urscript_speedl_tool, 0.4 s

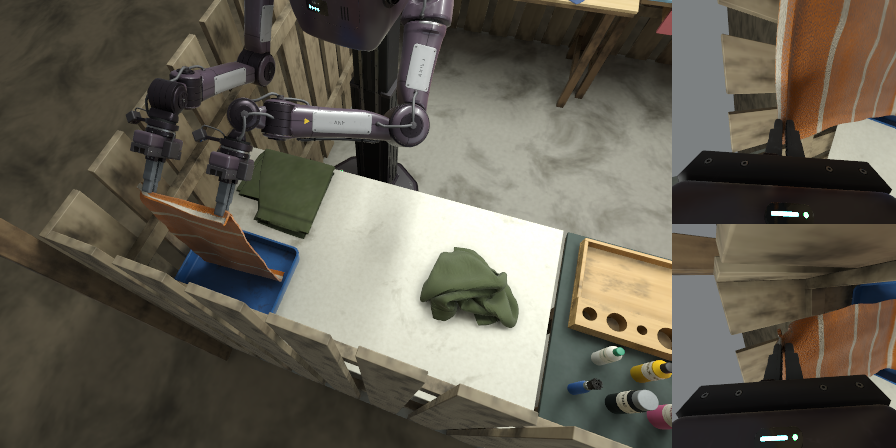R -498 758 500, -30 52 -80, 19 85 49, 4. L -321 759 431, -31 53 -79, 19 85 50, 4. Base. Camera 1211, -8 89 45, 100 9 0

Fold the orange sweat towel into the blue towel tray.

speedl(in_tool([0.000, -0.020, -0.026, 0.01, 0.00, 0.00]), a=5) # right
rq_move(245) # right
speedl(in_tool([0.000, -0.021, -0.027, 0.03, 0.00, 0.01]), a=5) # left
rq_move(247) # left
set_base([0.000, 0.000, 0.000])
